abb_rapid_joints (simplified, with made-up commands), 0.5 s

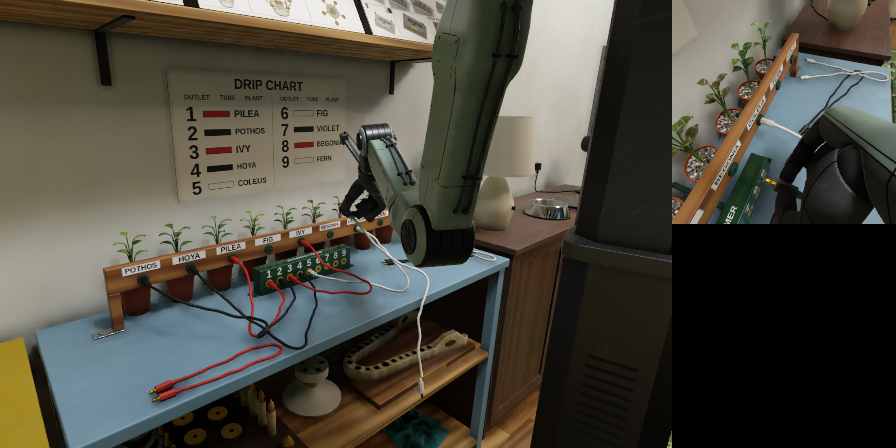R joints 40 5 112 -6 -86 75, 503 -334 964, 55 18 -81, -18 -93 -33, 0, tips 19 43 129, 24 67 132, 8 54 76, -13 52 67. Torso joints 744. Base. Camera -109 573 1263, 56 -78 -28, -81 -59 1
MoveAbsJ [40.1,5.3,112.3,-5.9,-86.0,74.6], v10, fine, tool0;
g_MoveTo 0.0;
Set_thumb [19.4,42.5,128.6];
Set_index [24.4,67.0,131.7];
Set_middle [8.1,54.4,75.5];
Set_ring [-13.5,51.7,67.5];
Set_torso [744.0];
Set_base [0.0,0.0,0.0];

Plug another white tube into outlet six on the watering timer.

MoveAbsJ [40.7,8.9,90.8,-3.7,-77.8,74.5], v300, fine, tool0;
Set_thumb [24.3,61.9,118.4];
Set_index [28.9,48.0,118.6];
Set_middle [8.1,54.4,75.6];
Set_base [0.3,0.0,0.0];
